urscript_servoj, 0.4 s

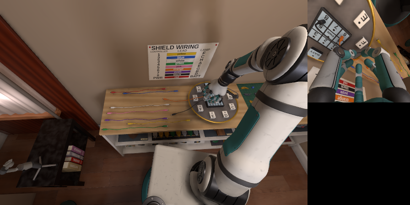R joints 12 24 115 12 43 -117, 529 -60 177, 1 15 -99, -11 98 15, 29, tips 0 -22 147, 21 -7 146, 13 18 146, -13 19 146, -21 -7 147. Torso joints 732. Base. Camera 11 198 864, 53 9 -85, 16 -99 0
servoj([0.2069, 0.4230, 2.0014, 0.2157, 0.7516, -2.0487])
rq_move(208)
set_thumb([0.000, -0.022, 0.147])
set_index([0.021, -0.007, 0.146])
set_middle([0.013, 0.018, 0.146])
set_ring([-0.013, 0.019, 0.146])
set_little([-0.021, -0.007, 0.147])
set_torso([0.732])
set_base([0.000, 0.000, 0.0000])

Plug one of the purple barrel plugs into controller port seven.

servoj([-0.0679, 0.3348, 2.1656, 0.0619, 0.6254, -1.6966])
rq_move(216)
set_index([0.021, -0.007, 0.147])
set_middle([0.013, 0.017, 0.147])
set_ring([-0.013, 0.017, 0.147])
set_little([-0.020, -0.007, 0.147])
